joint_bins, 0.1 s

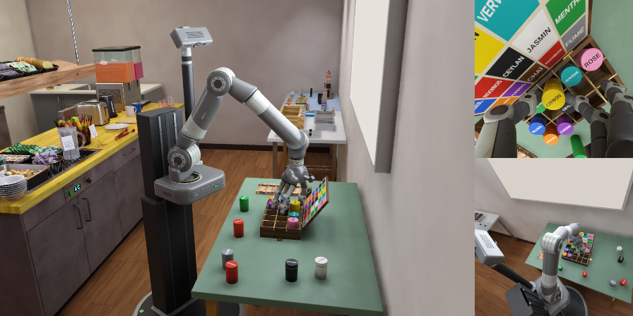R joints -23 24 6 110 -19 55 122, 501 231 105, -1 -2 -100, -25 -97 2, 37, tips 0 -32 176, 30 94 176, 0 29 178, -30 95 177. Torso joints 752. Base. Camera 1391 -1097 864, -64 70 -33, 74 67 -3

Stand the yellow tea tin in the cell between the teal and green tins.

128 131 128 129 129 123 130 38 128 128 128 128 128 128 128 128 128 128 128 128 128 128 128 128
